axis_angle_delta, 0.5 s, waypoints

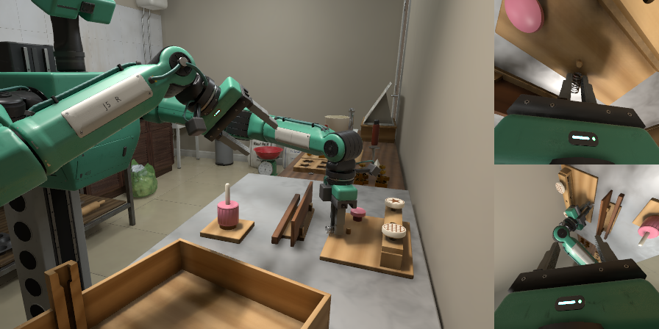R 616 -134 1082, 60 54 -59, -70 0 -71, 70. L 780 26 830, 1 0 -100, 36 -93 0, 18. Base. Camera 787 -778 1206, -28 92 -26, 96 29 0

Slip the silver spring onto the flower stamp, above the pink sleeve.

right position: 0.0 0.0 0.0
left position: -2.0 -0.3 9.1; rotation: -0.16 -0.87 -0.46 15.8; gripper: 1.4
base: 0.0 0.0 0.0
